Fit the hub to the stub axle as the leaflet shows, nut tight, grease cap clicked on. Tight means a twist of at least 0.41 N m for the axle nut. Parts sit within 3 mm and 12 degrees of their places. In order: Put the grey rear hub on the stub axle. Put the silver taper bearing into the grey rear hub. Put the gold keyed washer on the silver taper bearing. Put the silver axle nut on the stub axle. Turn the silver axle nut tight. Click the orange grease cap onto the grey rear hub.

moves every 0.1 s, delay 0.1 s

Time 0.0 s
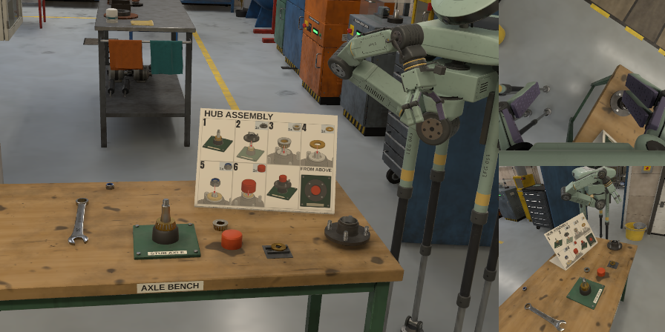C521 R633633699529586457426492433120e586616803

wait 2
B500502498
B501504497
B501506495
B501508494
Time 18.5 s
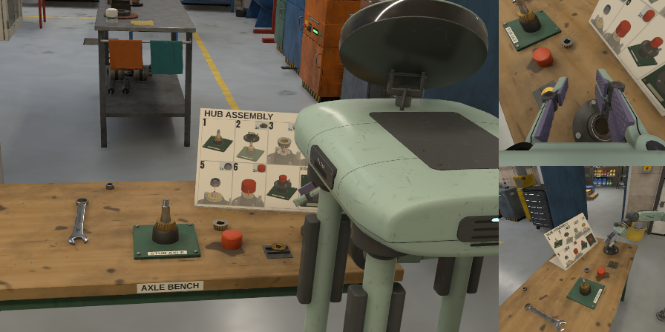C521 R548681668431564534543500590048e658658589

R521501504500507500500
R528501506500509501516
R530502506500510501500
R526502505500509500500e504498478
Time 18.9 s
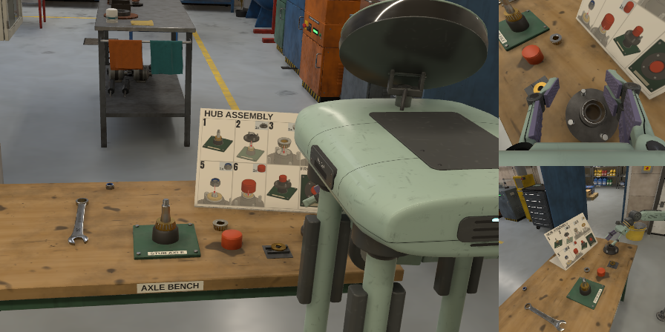C521 R557681670434563541553500585071e659659583

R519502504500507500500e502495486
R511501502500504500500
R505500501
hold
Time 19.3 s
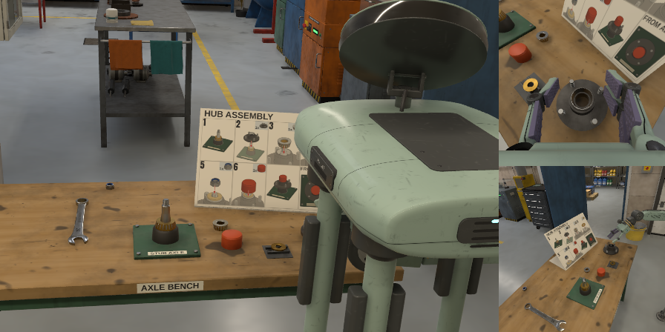C521 R564682672438563546560500580071e661659576

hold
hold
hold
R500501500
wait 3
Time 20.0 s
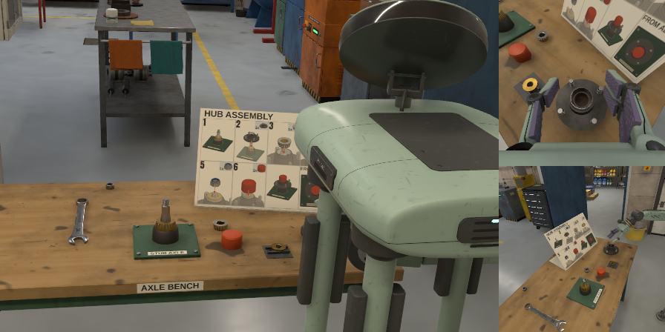C521 R565682672438563546560500580071e661659576

R499507500
R499515500
R500521500
R500525500
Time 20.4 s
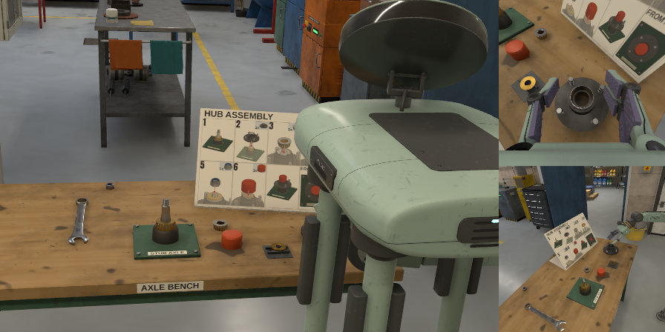C521 R564686672438563546560500580071e661660576

R500527500500501500500
R500525500e499508497
R500519499
R500514499
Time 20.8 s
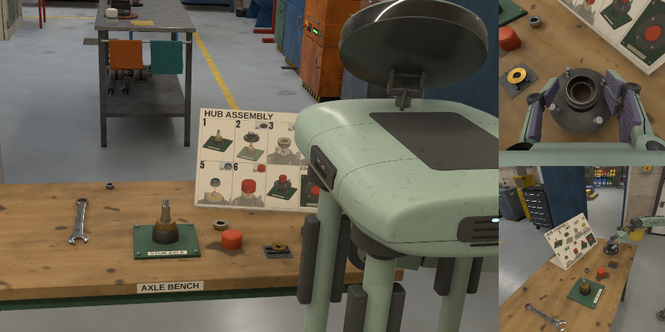C521 R564697672438563547560500580071e660666574

R500508500500500499500
hold
hold
hold
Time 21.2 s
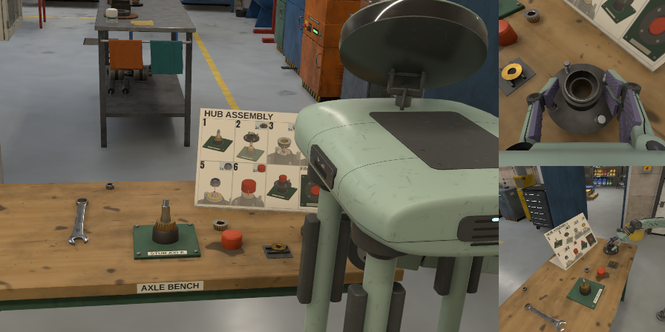C521 R564700672438563547560500580071e660667574

R500500500500500500472
hold
hold
hold
hold
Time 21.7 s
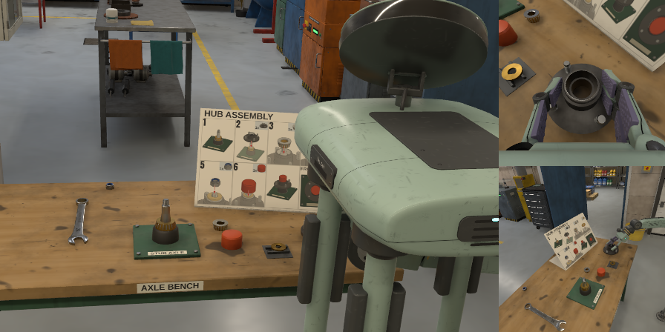C521 R564700672438563547560500580056e660667574

hold
hold
hold
hold
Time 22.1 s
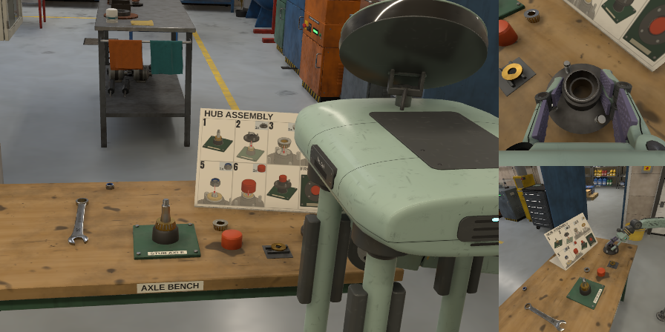C521 R564700672438563547560500580056e660667574

hold
R500495500
R499488500
R494478499500498500500
R487470498501496501500
